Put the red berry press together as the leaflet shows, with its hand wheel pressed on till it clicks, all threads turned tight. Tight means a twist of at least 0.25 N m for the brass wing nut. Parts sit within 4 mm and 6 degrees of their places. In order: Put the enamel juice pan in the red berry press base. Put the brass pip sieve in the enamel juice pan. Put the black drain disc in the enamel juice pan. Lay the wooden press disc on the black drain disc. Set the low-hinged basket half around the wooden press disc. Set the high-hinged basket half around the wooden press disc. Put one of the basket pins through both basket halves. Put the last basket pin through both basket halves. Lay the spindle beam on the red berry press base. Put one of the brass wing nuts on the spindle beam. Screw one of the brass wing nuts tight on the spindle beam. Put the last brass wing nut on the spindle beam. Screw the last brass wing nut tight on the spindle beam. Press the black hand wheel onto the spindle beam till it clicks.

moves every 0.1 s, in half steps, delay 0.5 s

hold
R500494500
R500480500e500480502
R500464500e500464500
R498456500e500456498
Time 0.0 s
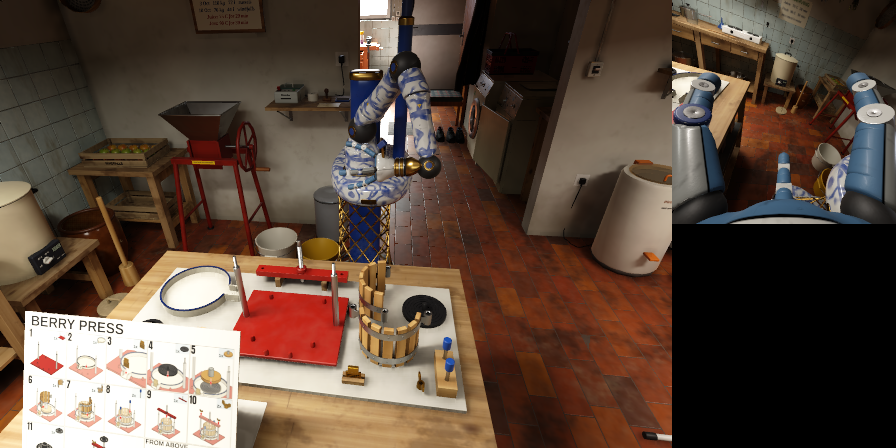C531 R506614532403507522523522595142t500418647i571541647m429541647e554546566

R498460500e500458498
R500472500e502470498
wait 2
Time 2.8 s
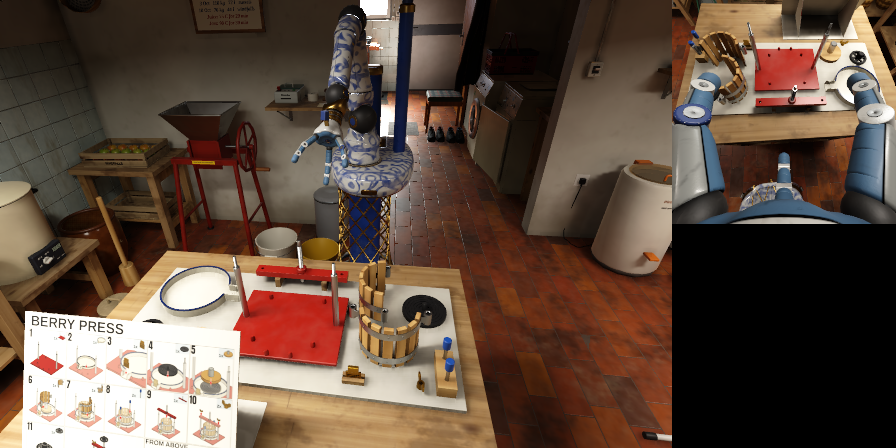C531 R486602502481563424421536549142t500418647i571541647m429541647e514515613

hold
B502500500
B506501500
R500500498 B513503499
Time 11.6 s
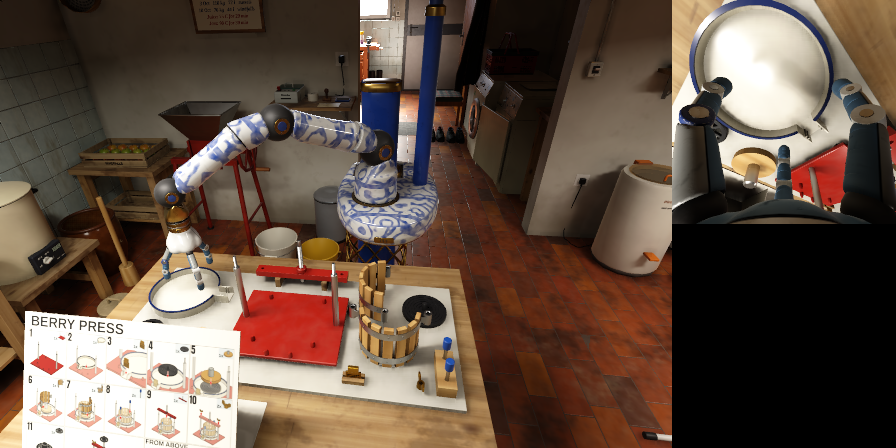C531 R392662464500600500600500508118t500430650i557533651m443533651e458567498

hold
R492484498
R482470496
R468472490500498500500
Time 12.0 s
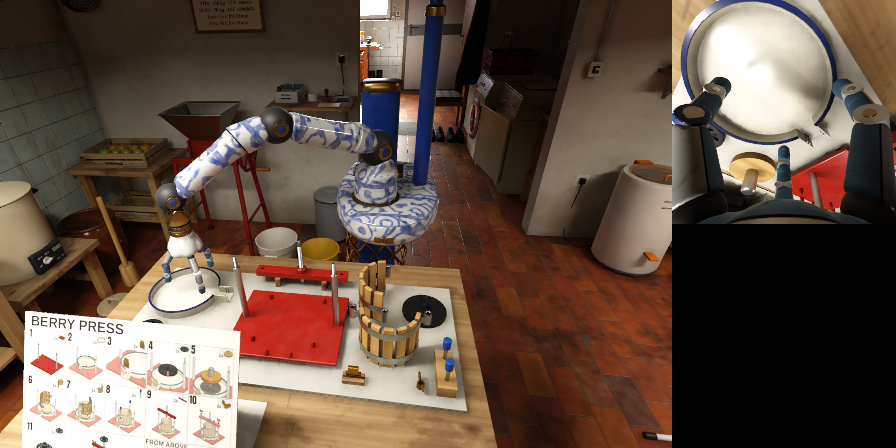C531 R392665464500600500600500508123t500428649i559534650m441534650e458568498

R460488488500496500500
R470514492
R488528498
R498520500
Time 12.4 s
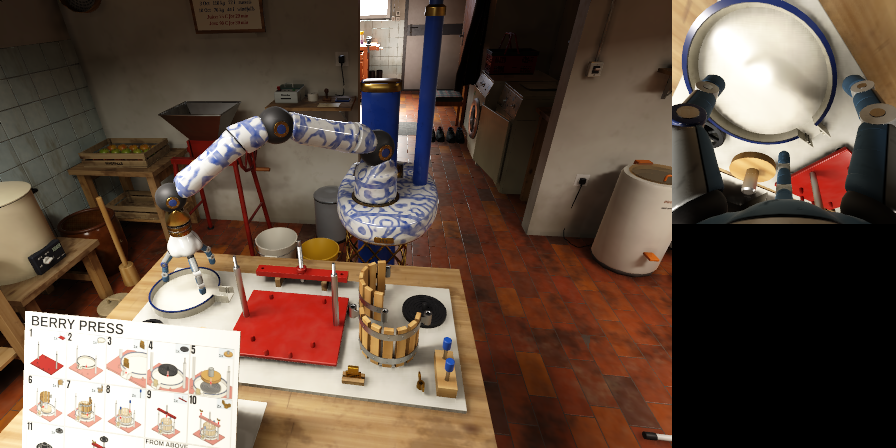C531 R391664464500600500600500508139t500422647i567539647m433539647e458568498

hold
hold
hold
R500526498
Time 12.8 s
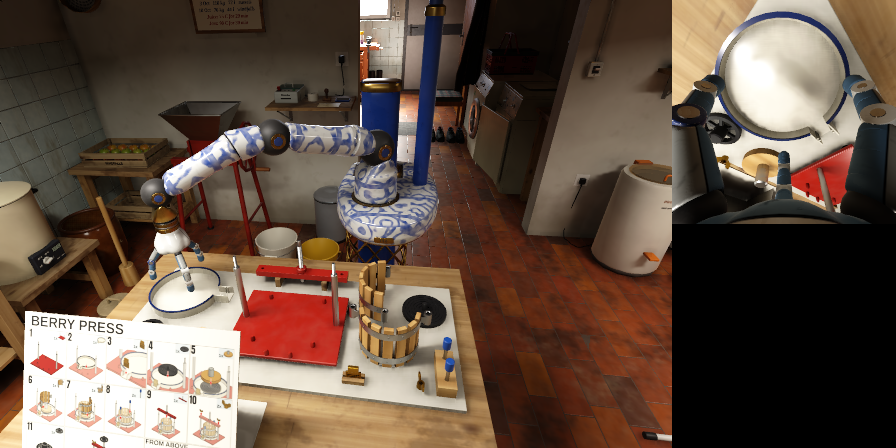C531 R384662462500600500600500510139t500422647i567539647m433539647e455577497

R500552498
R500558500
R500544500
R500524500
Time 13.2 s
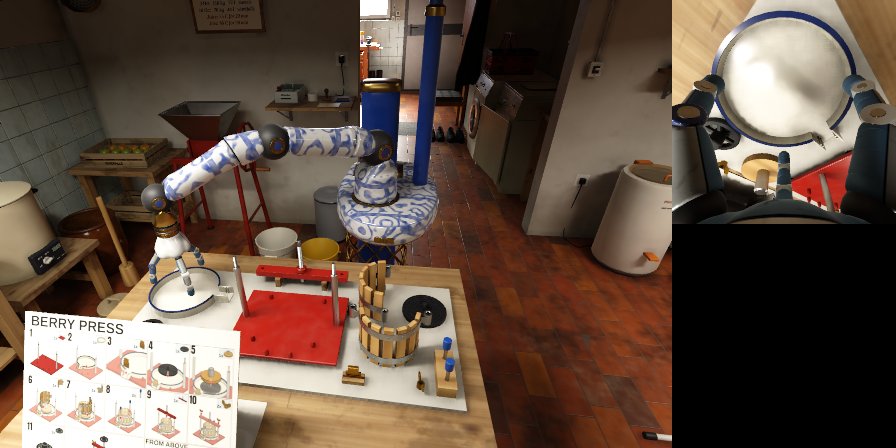C531 R384664462500600500600500510139t500422647i567539647m433539647e454579497

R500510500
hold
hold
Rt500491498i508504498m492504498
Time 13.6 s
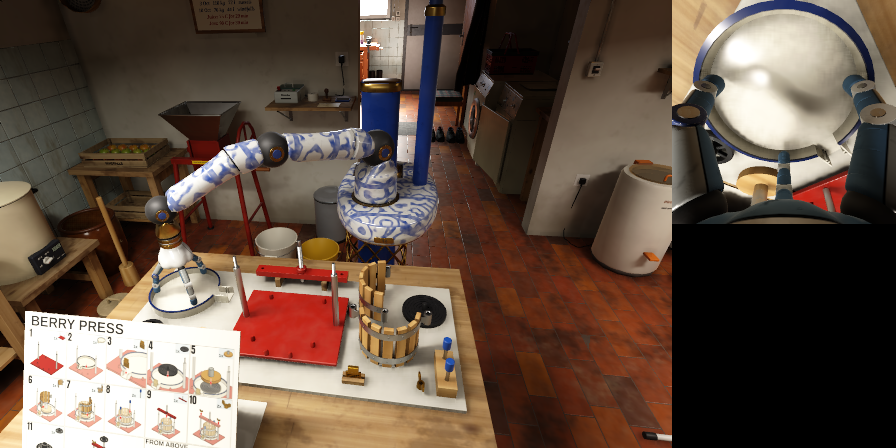C531 R384674462500600500600500510139t500422647i567539647m433539647e453584496

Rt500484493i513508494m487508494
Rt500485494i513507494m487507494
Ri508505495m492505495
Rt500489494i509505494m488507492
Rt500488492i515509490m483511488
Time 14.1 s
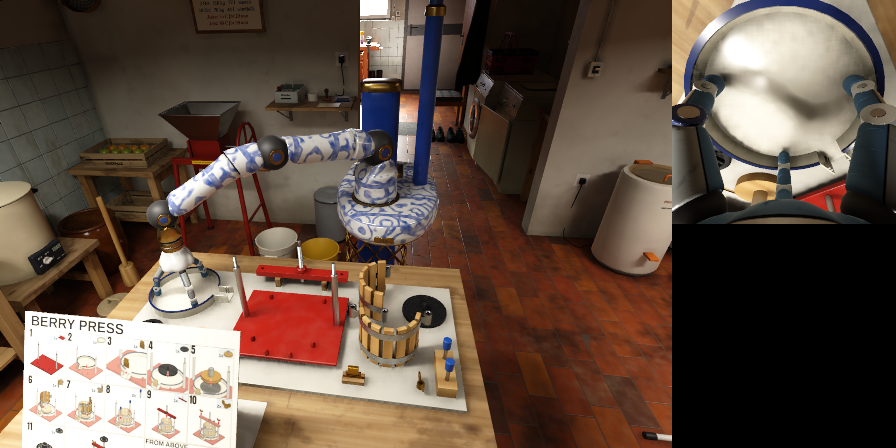C531 R384676462500600500600500510139t500422647i567539647m433539647e453587496

Rt500487490i517511488m481513485
Rt500484489i519512486m481514485
Rt500480487i520512484
Rt500477487
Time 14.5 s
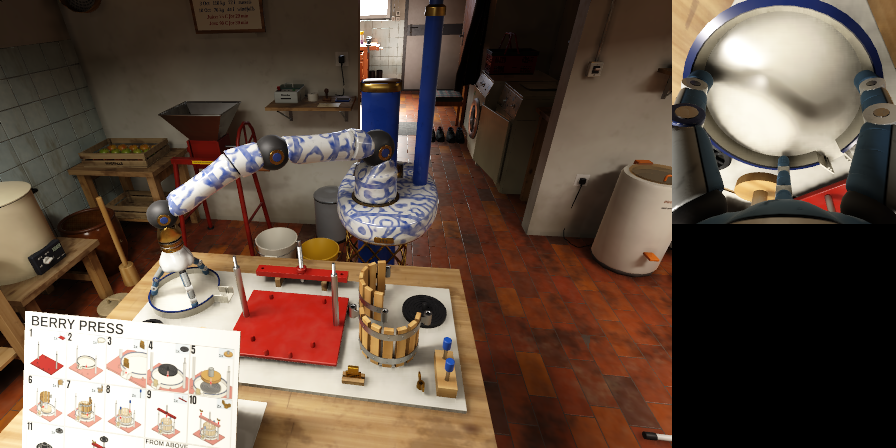C531 R384676462500600500600500510142t500412644i576543644m425543644e453587496

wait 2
R502470498500502500500
R506438498500506500500
R514408496500514502500
R520392496500520500500
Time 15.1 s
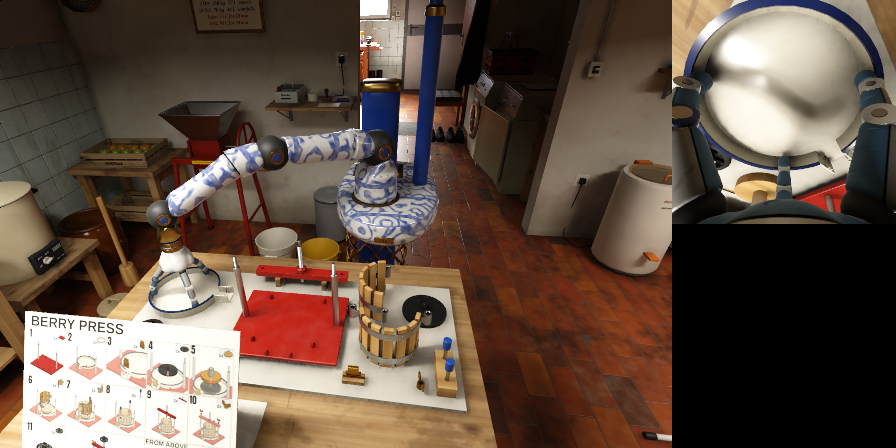C531 R384676462500600500600500510142t500412642i576543644m425543644e453587496

R526386494500522500500
R530388494500524500500
R534390490500526500500
R538390488500526498500
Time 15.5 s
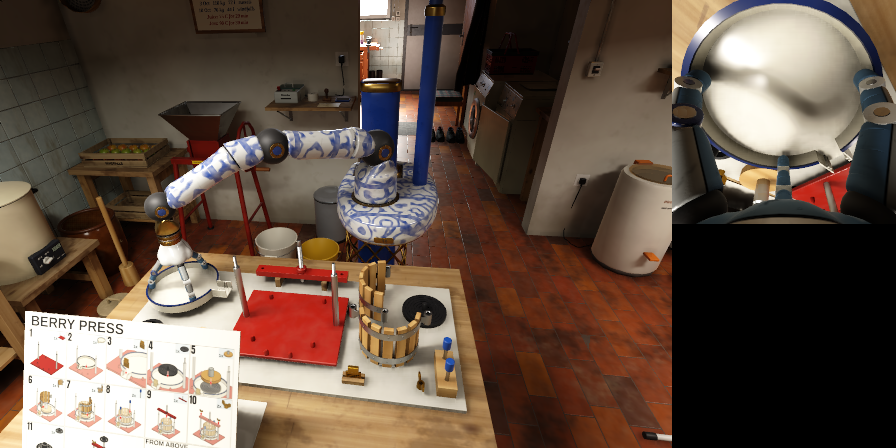C531 R385668462500600500600500506142t500411642i576542644m425542645e454582496

R544394484500528498500
R550398478500530498500
R560408472500532498500
R570420464500534498500
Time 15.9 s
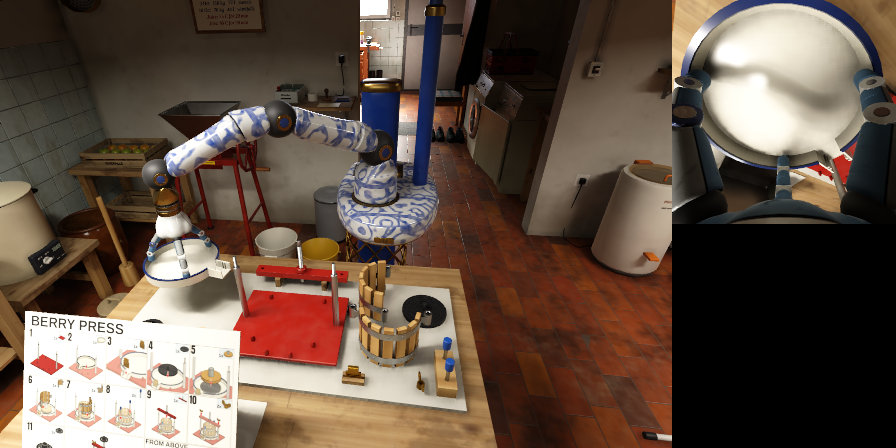C531 R390645461499600500599501489142t500411642i576542644m425542645e460564497

R582434456500536498500
R590448450502536498500
R594464446502536498500
R596474444500536500500
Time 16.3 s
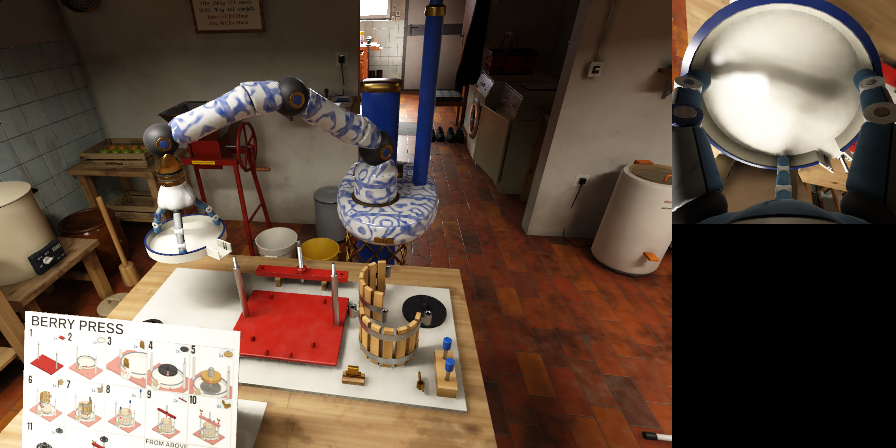C531 R400624457500600500595500468142t500411642i576542644m425542645e469550497

R598484444500536500500
R598490444500536498500
R596500442498538498500e554484480
R596508442498538498500
